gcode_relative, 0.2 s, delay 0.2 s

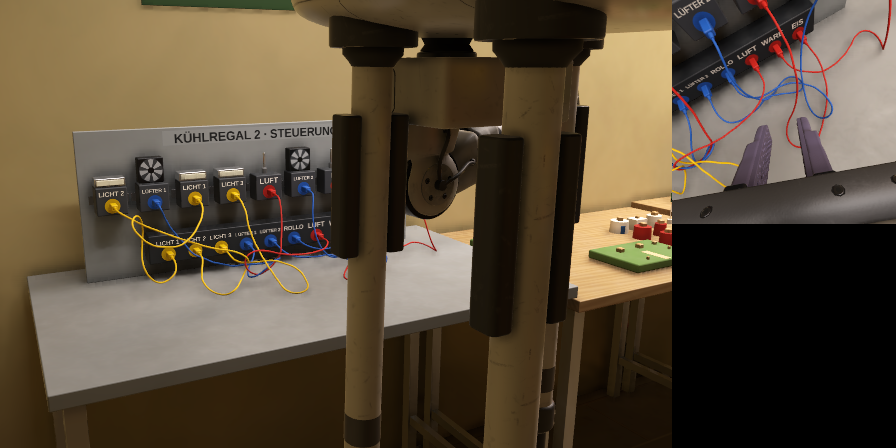R 739 -181 225, 60 -21 -77, -33 -94 0, 28. Base. Camera -566 554 508, 86 -45 -24, -46 -89 0

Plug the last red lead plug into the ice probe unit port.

G91 G1 X-4.0 Y2.9 Z-0.8 A-0.2 B-0.3 C-1.0 S27.7
